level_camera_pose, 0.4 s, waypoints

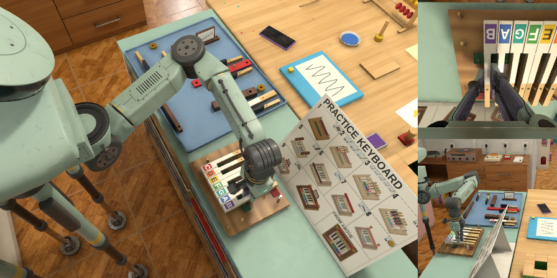R 125 952 371, 0 100 0, -46 0 89, 11. Base. Camera 1012, 0 86 51, 100 0 0
R531738343500600500454500589011 B500500500

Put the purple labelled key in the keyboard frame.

R531739343500600500454500589000
